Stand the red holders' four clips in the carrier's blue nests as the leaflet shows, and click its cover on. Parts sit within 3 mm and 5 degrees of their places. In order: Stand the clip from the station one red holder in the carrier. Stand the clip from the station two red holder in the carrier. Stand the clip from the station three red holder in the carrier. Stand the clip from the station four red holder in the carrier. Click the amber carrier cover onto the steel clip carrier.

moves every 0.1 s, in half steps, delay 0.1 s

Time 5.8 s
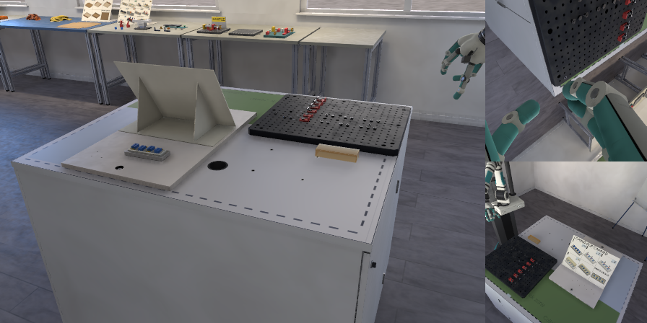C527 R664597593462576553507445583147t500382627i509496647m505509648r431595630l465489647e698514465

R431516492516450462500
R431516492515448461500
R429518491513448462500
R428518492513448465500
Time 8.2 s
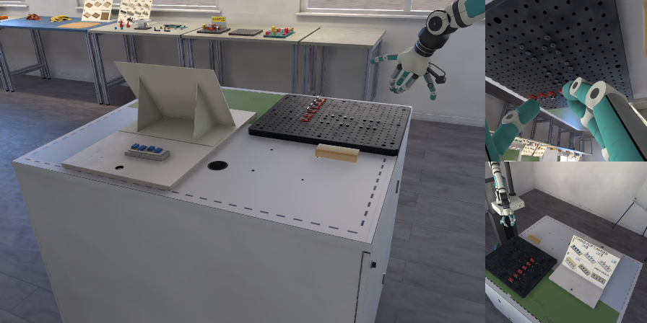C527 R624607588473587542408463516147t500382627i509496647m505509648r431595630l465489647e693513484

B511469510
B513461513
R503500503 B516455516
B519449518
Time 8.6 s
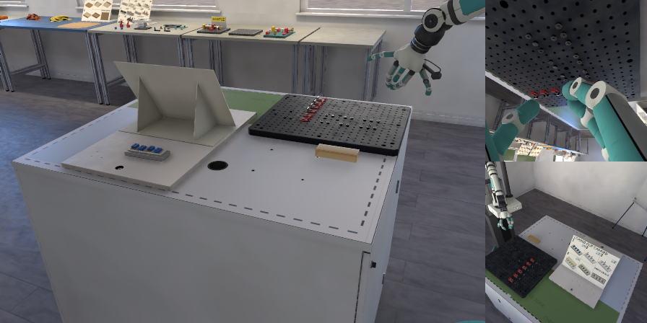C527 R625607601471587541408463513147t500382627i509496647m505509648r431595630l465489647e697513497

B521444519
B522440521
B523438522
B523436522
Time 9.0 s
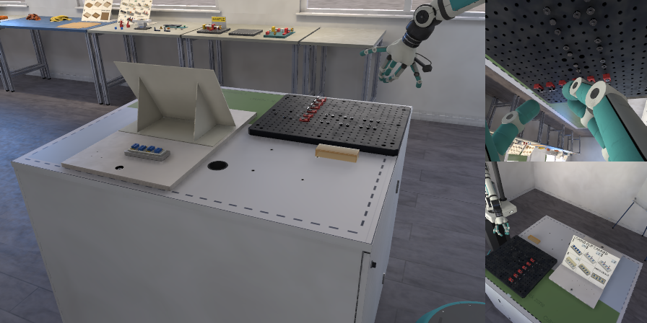C527 R624607621469587539407463507147t500382627i509496647m505509648r431595630l465489647e702513521

B523436522
B523437522
B522439521
B521442520
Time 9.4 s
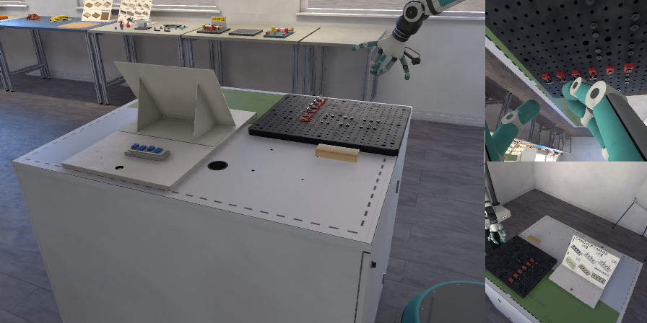C527 R622607644466587537407463501147t500382627i509496647m505509648r431595630l465489647e707513549

B519447519
B517453517
B515459514
B512466512
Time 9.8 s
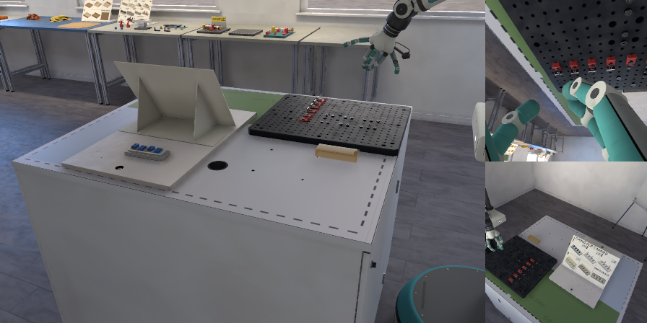C527 R620607662464587535407463496147t500382627i509496647m505509648r431595630l465489647e710513573

B509475509
B506483506
B503492503
hold
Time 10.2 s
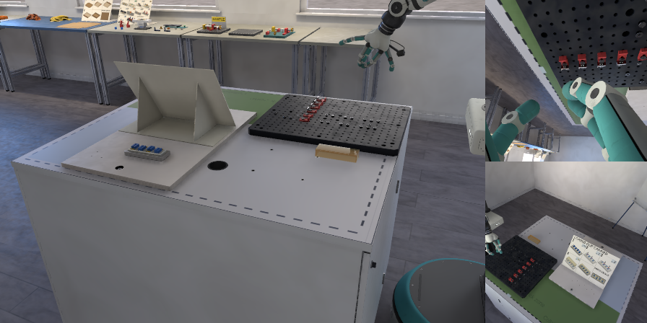C527 R618607670463587534407463494147t500382627i509496647m505509648r431595630l465489647e710513585

hold
Ri505500500m504503500l506502500
hold
Ri504500499m503503499
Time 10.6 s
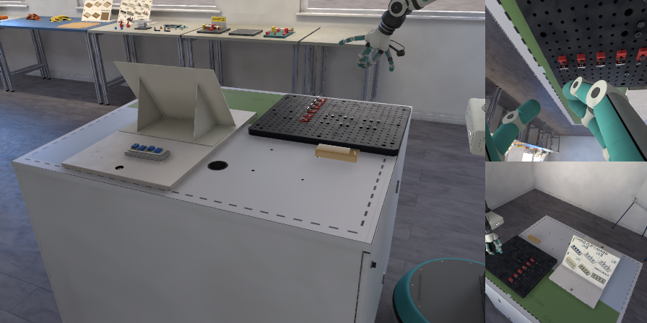C527 R618607669463587534407463493148t500382627i510496647m506510647r431595630l467489647e710513585

hold
hold
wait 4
R489512511496500496500
R474526522492500491500
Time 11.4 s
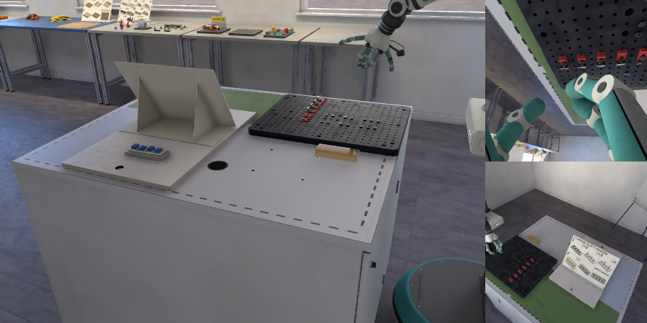C527 R618607669463587534407463493150t500382627i513496646m508512646r431595630l471491647e710513585

R460538533489502489500
R451542539487502487500
R446550545486502486500
R440556550483502483500
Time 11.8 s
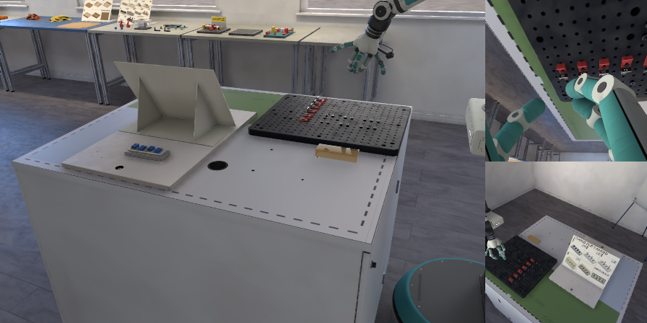C527 R610615675471592527404471497150t500382627i513496646m508512646r431595630l471491647e697516597

R437560553480504483500
R437560553482504484500
R440558550485502484500
R443554545485502484500
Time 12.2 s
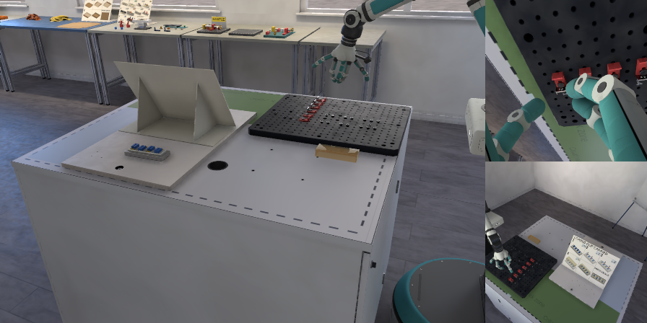C527 R596628687485598514401484503150t500382627i513496646m508512646r431595630l471491647e677528615

R449548542486502486500
R456542538489502489500
R464532529492502491500
R473524521494502494500
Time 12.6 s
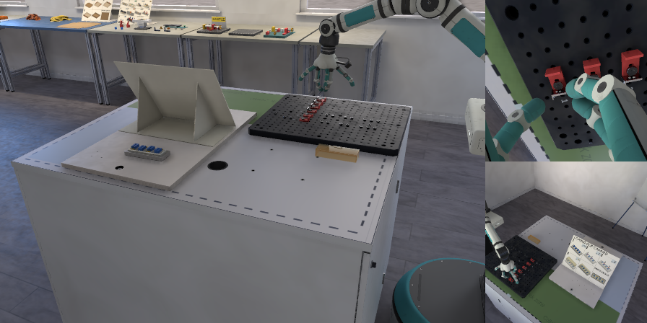C527 R585640696497600503400497505150t500382627i513496646m508512646r431595630l471491647e661549629

R486512511497500497500
hold
R501498499
R501498499
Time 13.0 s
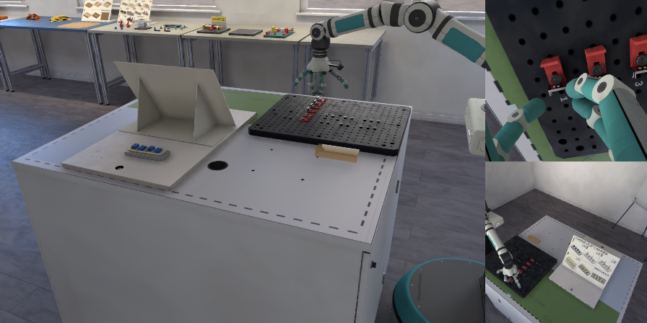C527 R581643699500600500400500506150t500382627i513496646m508512646r431595630l471491647e656559633

R500500500
R500512503
R500526506
R501526504
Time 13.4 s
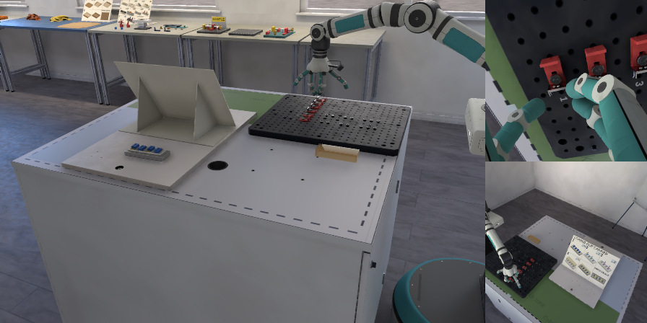C527 R581644699500600500400500506150t500382627i513496646m508512646r431595630l471491647e656560633

R501520501
R503516500
R503512500
hold
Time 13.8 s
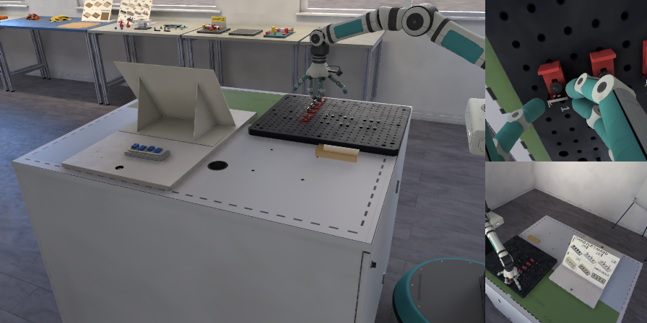C527 R581650700500600500400500506150t500382627i513496646m508512646r431595630l471491647e655562634

R501500499
hold
hold
Ri496501500m498496500l506502500
hold
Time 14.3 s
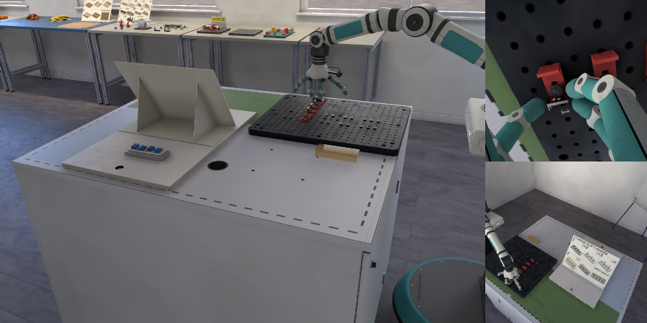C527 R580651700500600500400500506150t500382627i513496646m508512646r431595630l471491647e655563634

Rm498497500
hold
Ri499501500
Rl502500500
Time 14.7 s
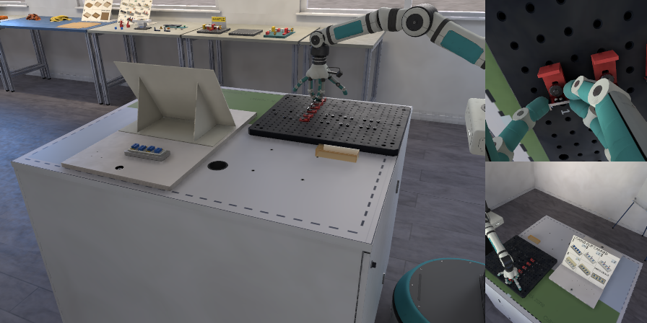C527 R580651700500600500400500506148t500382627i510496647m506510647r431595630l476492647e655563634

hold
Rl503501499
Rl503501499
Rl504501498
hold
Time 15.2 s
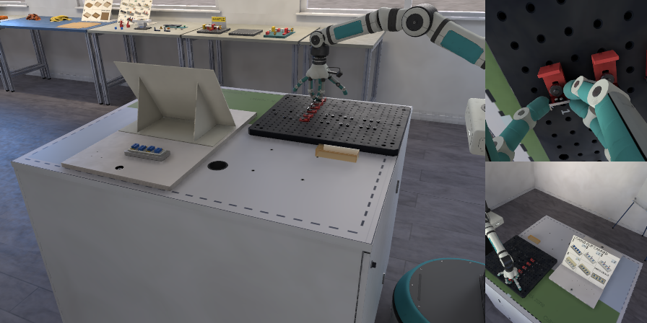C527 R580651700500600500400500506148t500382627i510496647m506509647r431595630l477492647e655563634

Ri498502499l503501498
Ri497503498
Ri497504497m499498499l502501498
Ri496504497l501501499
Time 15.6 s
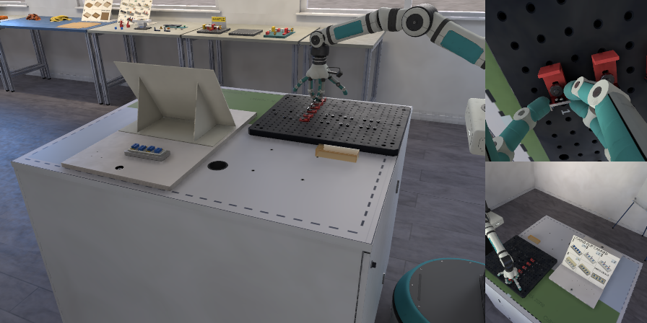C527 R581651700500600500400500506148t500382627i510497647m506509647r431595630l477493646e655563634

R501496496m498496499
hold
hold
hold
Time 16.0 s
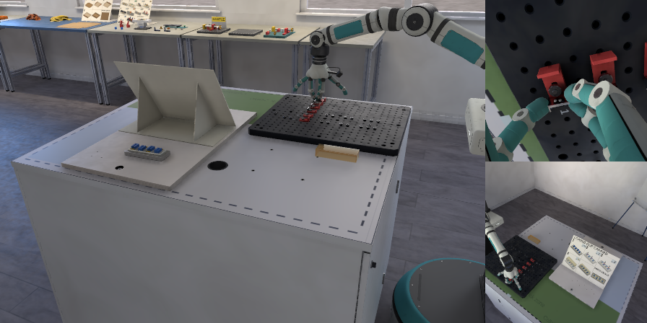C527 R580651699500600500400500506147t500382627i509499646m506508647r431595630l475493646e655562634

R503496500
R503492500
R503488500
R501484499
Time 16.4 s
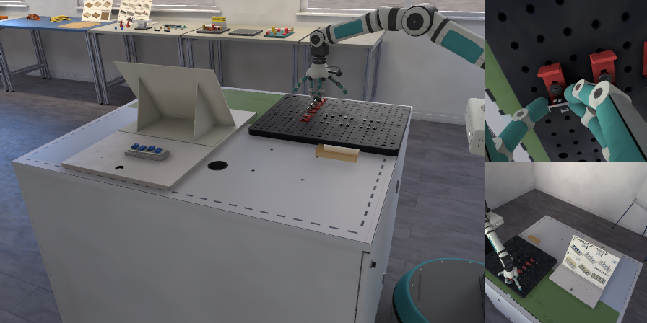C527 R580650699500600500400500506147t500382627i509499646m506508647r431595630l475493646e655562634

R501480499
R501476499
R501476499
R501480499
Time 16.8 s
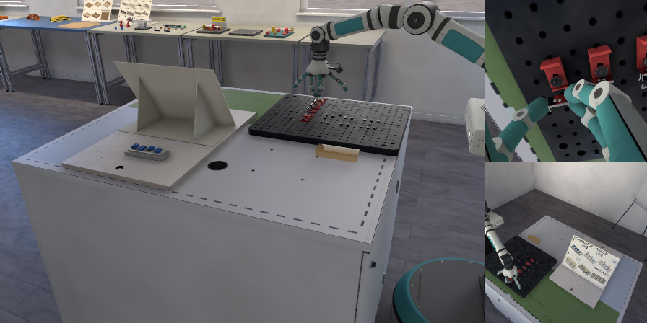C527 R580646699500600500400500506147t500382627i509499646m506508647r431595630l475493646e655561633

R503488500
R503494500
hold
hold
R511482492506506506500
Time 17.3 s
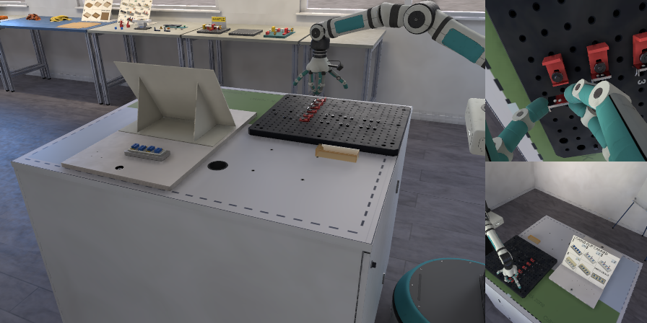C527 R580644699500600500400500506147t500382627i509499646m506508647r431595630l475493646e656560633

R521466482510514510500
R533450474513520516500
R539446471515524521500
R541438468515528524500
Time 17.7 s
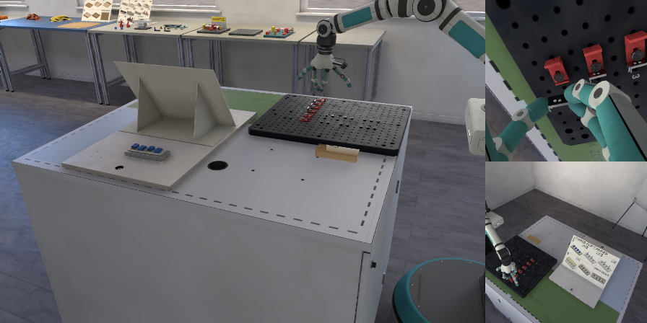C527 R584638697493600507401492514147t500382627i509499646m506508647r431595630l475493646e662547628

R544434465517528526500
R546430464517530529500
R547430462514530531500
R547434465511528531500
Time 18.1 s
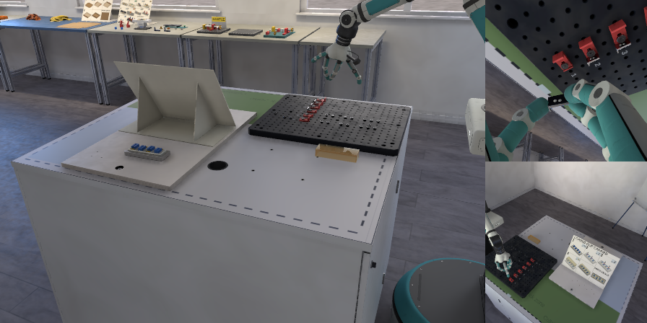C527 R593624690476594523411469533147t500382627i509499646m506508647r431595630l475493646e679526613

R544438468508526528500
R537446472507522524500
R529456478507516521500
R519474488504510513500
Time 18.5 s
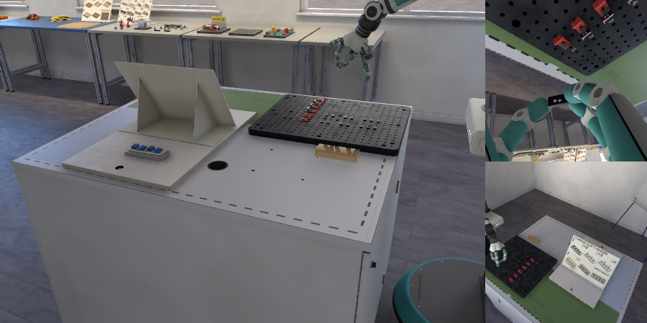C527 R601610683462585536428448546147t500382627i509499646m506508647r431595630l475493646e695516599

hold
hold
hold
R501498499
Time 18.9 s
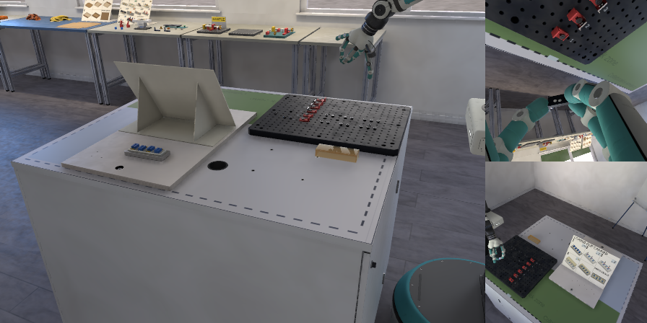C527 R603607682459582539433443548147t500382627i509499646m506508647r431595630l475493646e699515595

hold
hold
B500503500
B499508499
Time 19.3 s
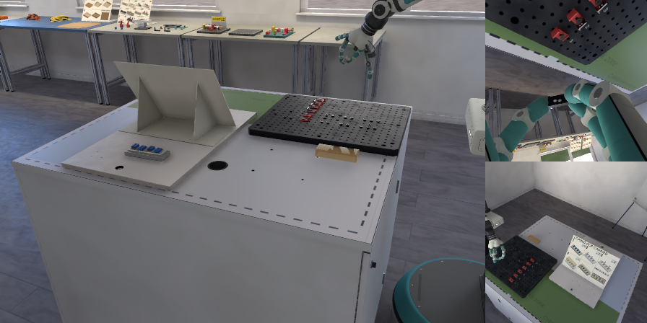C527 R603607681459582539433444548147t500382627i509499646m506508647r431595630l475493646e699515595

R503498497501500501500 B499513497
B498518497
B498523496
B497527495
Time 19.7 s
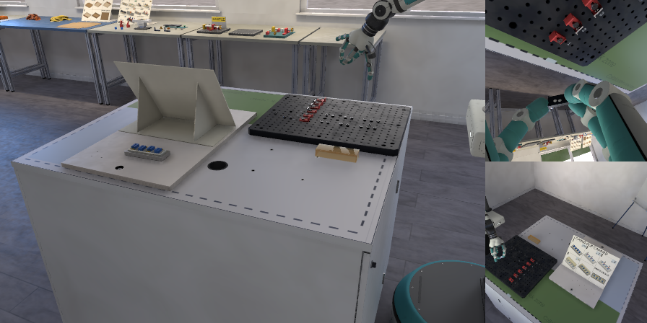C527 R603607678458582539433443548147t500382627i509499646m506508647r431595630l475493646e698515590

B497531495
B496535494
B496539493
B496543493
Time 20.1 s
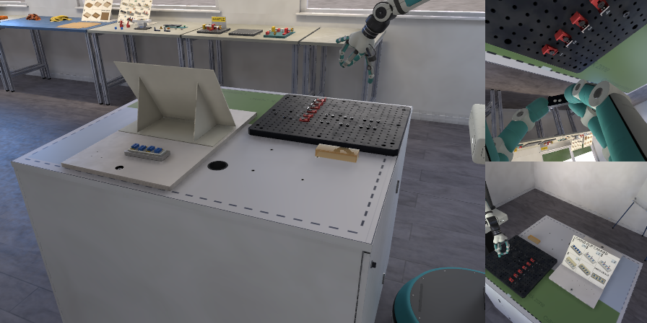C527 R600607667459582540434443549147t500382627i509499646m506508647r431595630l475493646e694515578

B496547493
B495550492
B495553491
B495556490
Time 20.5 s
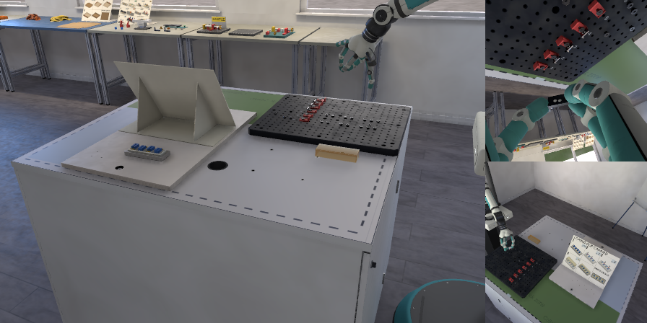C527 R596607650460582541435443551147t500382627i509499646m506508647r431595630l475493646e688515559

B494558490
B494560490
B494562489
B494564489
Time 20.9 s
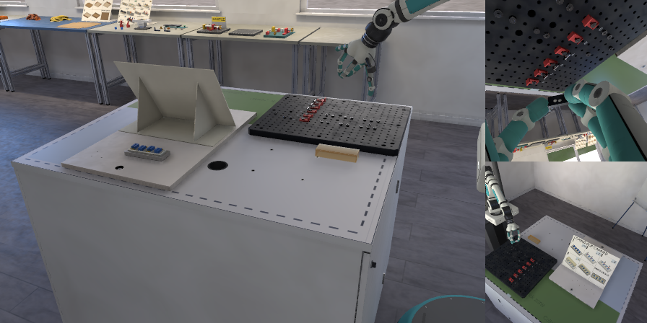C527 R591607630461582542437443553147t500382627i509499646m506508647r431595630l475493646e680515536

B494566489
B494567489
B494567489
B493567488
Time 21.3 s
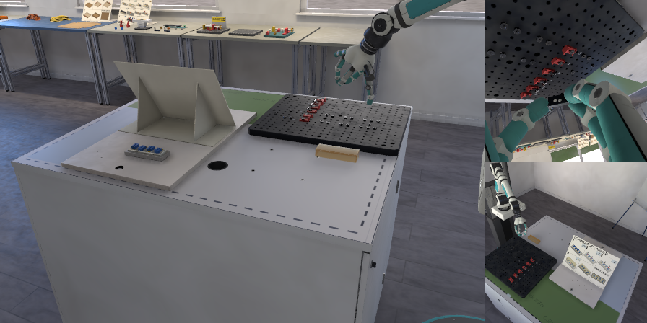C527 R584607607463582544439443555147t500382627i509499646m506508647r431595630l475493646e670515510

B493568488
B494568489
B494567489
B494565489
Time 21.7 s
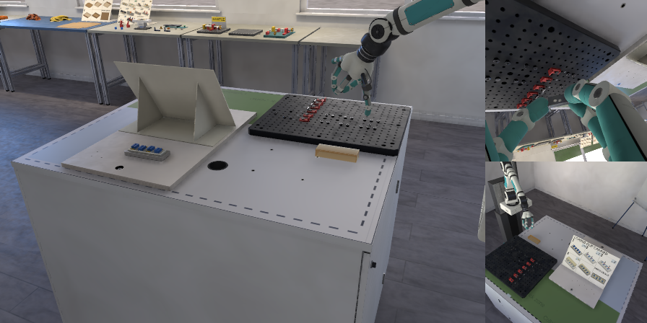C527 R576607583464582545441443557147t500382627i509499646m506508647r431595630l475493646e659515483

B494564489
B494563489
B494561489
B494559490
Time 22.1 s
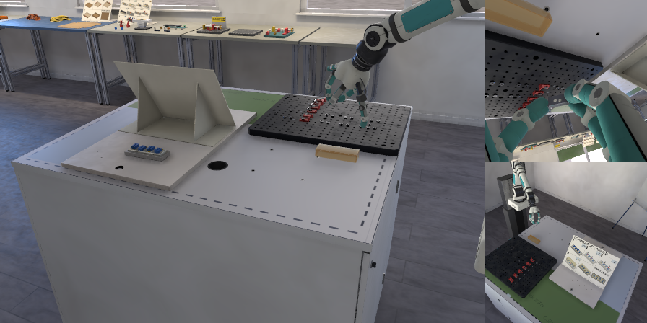C527 R568607561466582546443443559147t500382627i509499646m506508647r431595630l475493646e647515459

B495556491
B495553491
B495550491
B495547492
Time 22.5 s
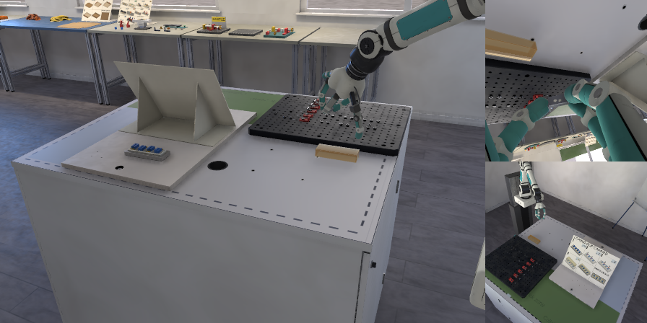C527 R560607542467582547444443560147t500382627i509499646m506508647r431595630l475493646e636515437

B496544493
B496540493
B496536494
B497532495
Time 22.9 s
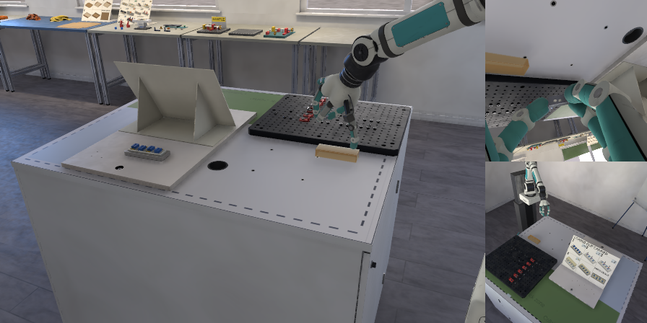C527 R553607527468582548446443562147t500382627i509499646m506508647r431595630l475493646e627515421

B498528495
B498523496
B498518497
B498514498
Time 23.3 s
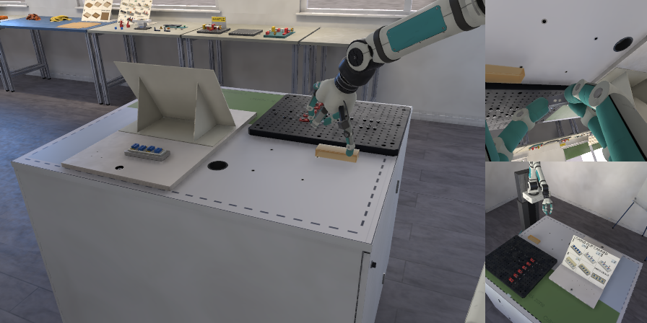C527 R549607518469582548447443563147t500382627i509499646m506508647r431595630l475493646e621515410

B499510498
hold
R501498501 B501504499
B505510498
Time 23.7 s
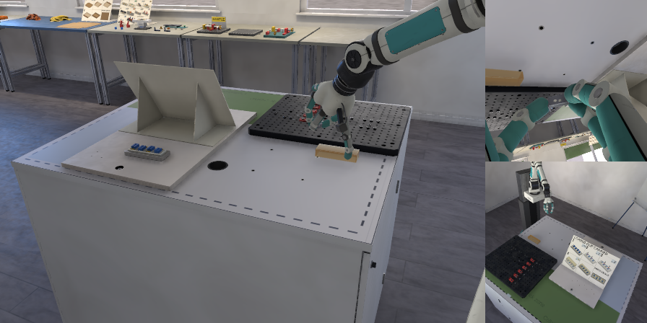C527 R547607514469582549447443563147t500382627i509499646m506508647r431595630l475493646e619515407

B512519496
B518529495
B522538493
B526545491
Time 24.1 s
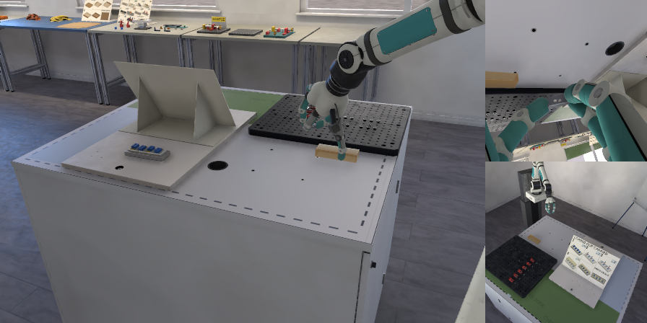C527 R541607513469582549448443563147t500382627i509499646m506508647r431595630l475493646e611515403

B530550490
B532553490
B533555489
B534556489
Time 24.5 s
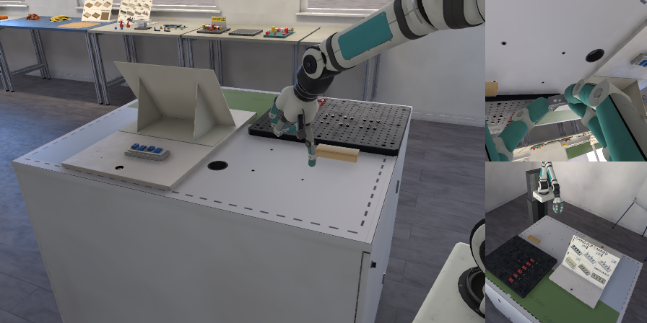C527 R522607506471582550450443565147t500382627i509499646m506508647r431595630l475493646e589515395

B533555489
B531551490
B528546491
B524540492
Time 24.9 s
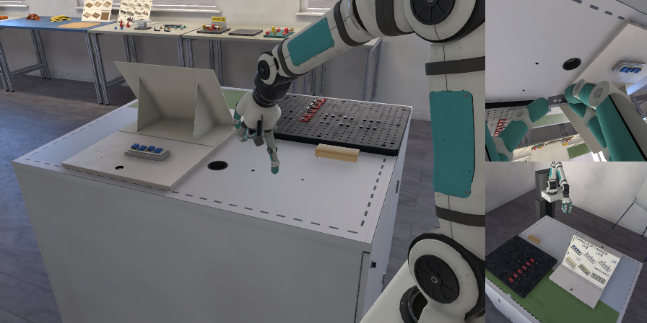C527 R499607499473582551452443567147t500382627i509499646m506508647r431595630l475493646e563515387

B519532494
B514523496
B508514497
B503506498
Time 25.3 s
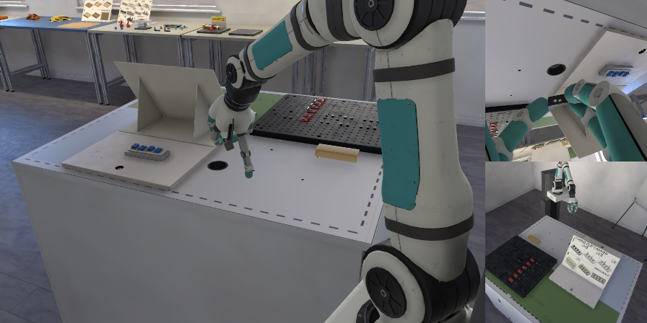C527 R486607496474582551453443567147t500382627i509499646m506508647r431595630l475493646e548515382

B504502499
B510503499
B518506497
B525509495
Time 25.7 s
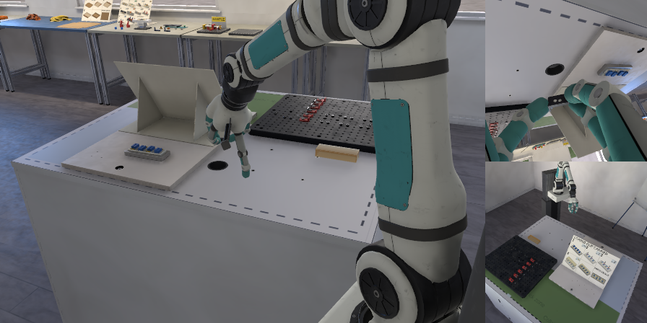C527 R485606496474582551454443568147t500382627i509499646m506508647r431595630l475493646e544515382

B531512494
B536514494
B541516493
B545517492
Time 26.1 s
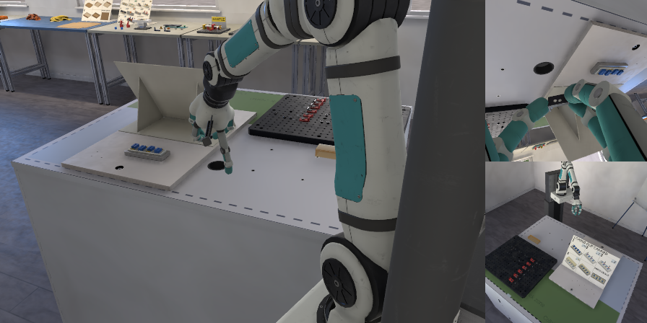C527 R473607503475582552455443568147t500382627i509499646m506508647r431595630l475493646e532515388

B549518491
B551519491
B553520490
B554520490
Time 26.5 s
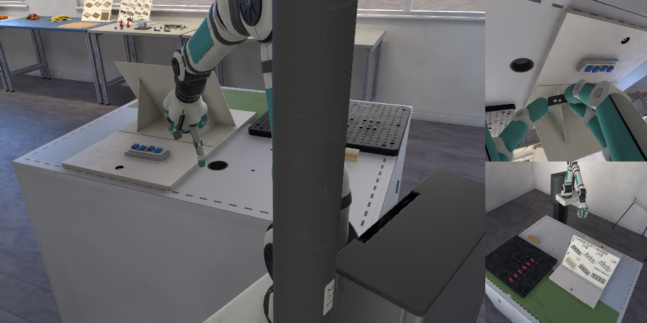C527 R456607514476582552456443570147t500382627i509499646m506508647r431595630l475493646e512515397

B555520490
B554520490
B552519491
B549518491
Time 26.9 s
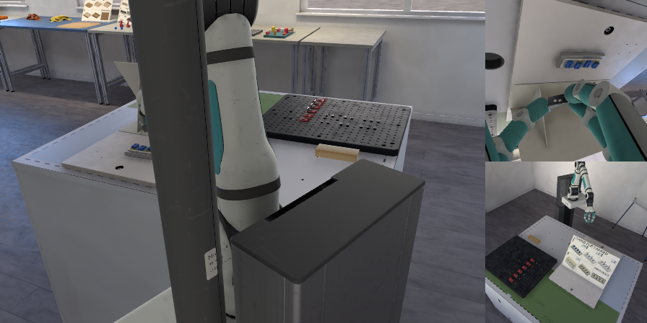C527 R438607527478582553459443571147t500382627i509499646m506508647r431595630l475493646e490515409

B545517492
B541516493
B537514493
B532512494
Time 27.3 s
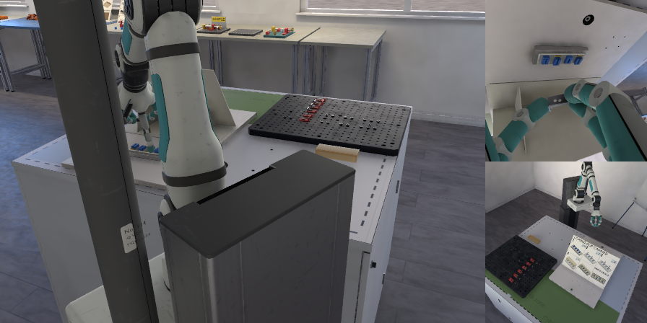C527 R422607538479582553460443572147t500382627i509499646m506508647r431595630l475493646e472515418

B526509495
B519507497
B512505498
hold
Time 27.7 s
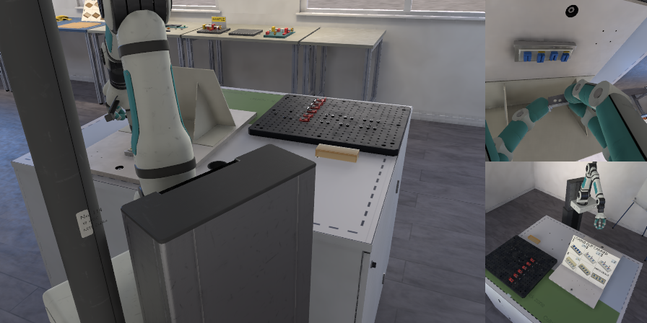C527 R413607545480582554461443573147t500382627i509499646m506508647r431595630l475493646e461515425

hold
hold
hold
hold
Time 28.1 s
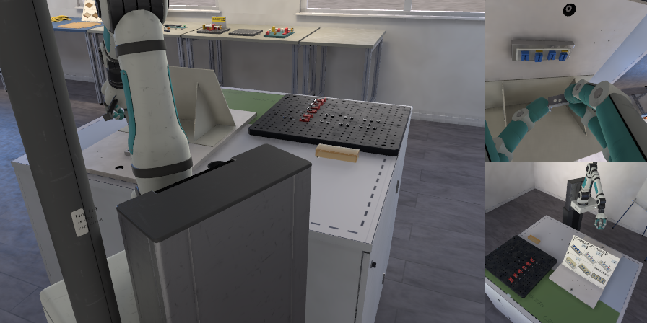C527 R413606546480582554462443573147t500382627i509499646m506508647r431595630l475493646e460515425

hold
hold
hold
B501498500
B506492500
